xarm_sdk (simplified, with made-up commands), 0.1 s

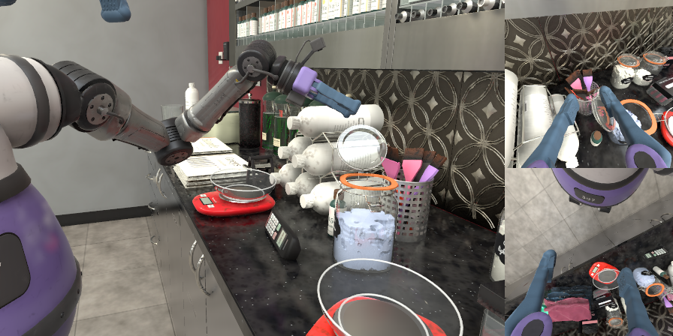R 306 36 406, 0 0 -100, 0 100 0, 100. L 439 587 273, 86 28 -44, 41 -88 24, 36. Camera 596 -212 354, -41 88 -26, 91 42 1
right.set_servo_cartesian([305.8, 36.4, 406.1, 180.0, 0.0, -179.9])
right.set_gripper_position(850)
left.set_servo_cartesian([439.0, 587.1, 273.2, 151.0, -60.2, 50.5])
left.set_gripper_position(306)

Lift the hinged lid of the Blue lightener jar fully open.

left.set_servo_cartesian([407.9, 577.6, 296.2, 151.1, -60.2, 50.5])
left.set_gripper_position(646)
